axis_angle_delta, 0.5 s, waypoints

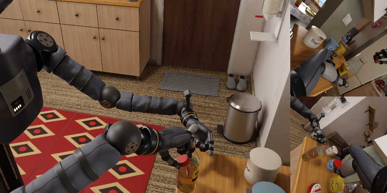R 669 -109 1146, 43 8 -90, 43 85 28, 24, tips 15 26 124, 24 65 125, 6 67 125, -10 43 56, -22 42 50. L 699 75 1011, -17 -98 -7, -98 17 0, 65, tips 15 8 124, 15 -101 125, 6 -43 76, -10 -40 67, -22 -39 59. Camera 703 -639 1714, -20 79 -58, 97 25 0

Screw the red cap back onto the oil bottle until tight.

right position: 0.0 0.0 0.0; gripper: 0.9; thumb: 0.0 1.1 -0.3; index: -0.1 -0.6 -0.2; middle: 0.0 -0.6 -0.2; ring: 0.0 0.0 0.0; little: 0.0 0.0 0.0
left position: 0.0 0.0 0.0; gripper: 9.6; thumb: 0.0 0.5 -0.1; index: 0.5 -0.4 -0.1; middle: -0.2 -5.8 4.9; ring: -0.2 -6.0 5.6; little: -0.6 -6.2 4.5
